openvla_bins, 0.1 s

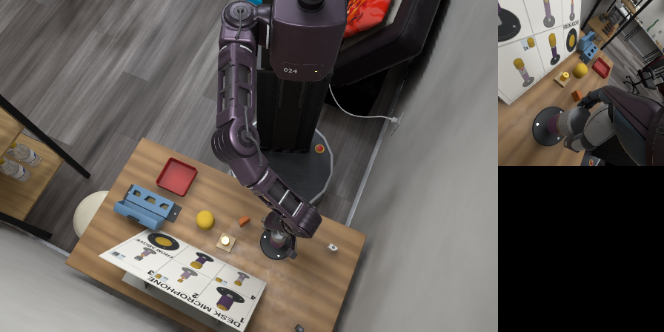R 87 191 1151, 22 44 87, -86 -34 39, 52, tips 13 7 105, 20 71 106, 6 72 106, -8 34 55, -18 33 50. Base. Camera 2092, -2 -36 -93

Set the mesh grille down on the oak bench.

128 128 128 129 143 168 163 128 128 128 128 128 128 128 128 128 128 128 128 128 128 128 128 128 128
